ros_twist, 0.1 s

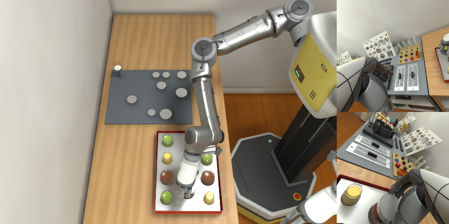R 633 201 103, 0 0 -100, 58 82 0, 52, tips 13 14 134, 26 82 135, 7 83 135, -11 46 60. L 384 449 362, 0 0 -100, -95 -30 0, 104, tips 9 10 133, 25 -112 135, 6 -113 135, -11 -113 131. Base. Camera 809 595 1268, -13 -54 -83, -97 24 0

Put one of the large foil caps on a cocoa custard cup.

right_twist: {linear: {x: -0.001, y: 0.002, z: -0.026}, angular: {x: 0.00, y: 0.00, z: 0.00}}
right_gripper: {position: 0.038}
right_thumb: {thumb_x: 0.000, thumb_y: 0.000, thumb_z: 0.000}
right_index: {index_x: 0.000, index_y: 0.000, index_z: 0.000}
right_middle: {middle_x: 0.000, middle_y: 0.000, middle_z: 0.000}
right_ring: {ring_x: 0.000, ring_y: 0.000, ring_z: 0.000}
left_twist: {linear: {x: 0.000, y: 0.000, z: 0.000}, angular: {x: 0.00, y: 0.00, z: 0.00}}
left_gripper: {position: 0.104}
left_thumb: {thumb_x: 0.000, thumb_y: 0.000, thumb_z: 0.000}
left_index: {index_x: 0.000, index_y: 0.000, index_z: 0.000}
left_middle: {middle_x: 0.000, middle_y: 0.000, middle_z: 0.000}
left_ring: {ring_x: 0.000, ring_y: 0.000, ring_z: 0.000}
cmd_vel: {linear: {x: 0.000, y: 0.000}, angular: {z: 0.00}}
